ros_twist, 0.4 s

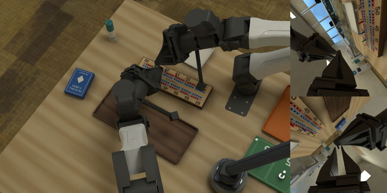R 303 -197 927, 85 27 -45, 2 83 55, 16. L 294 -180 911, 15 -98 -16, 63 21 -75, 1. Camera -51 372 2055, 27 -36 -89, -89 -45 -9

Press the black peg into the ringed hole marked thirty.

right_twist: {linear: {x: 0.004, y: 0.001, z: 0.003}, angular: {x: 0.03, y: 0.41, z: 0.30}}
right_gripper: {position: 0.016}
left_twist: {linear: {x: 0.012, y: 0.005, z: 0.003}, angular: {x: -0.01, y: -0.46, z: -0.29}}
left_gripper: {position: 0.000}
